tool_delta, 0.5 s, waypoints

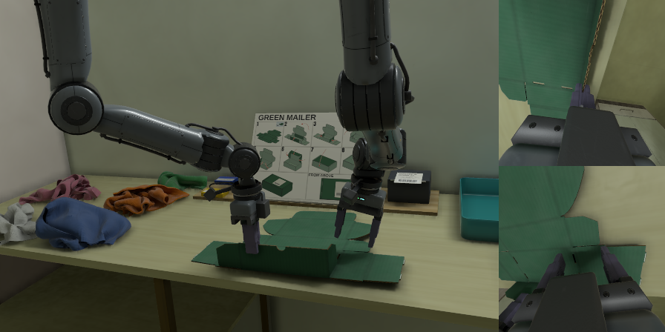R 216 468 1025, -18 98 9, 90 20 -39, 70. L -27 461 987, 3 100 -2, -40 -1 -92, 2. Base. Camera 525, -2 26 97, 100 8 0

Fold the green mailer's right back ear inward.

R527515528507498499500 L497503502499506500498 B500500500
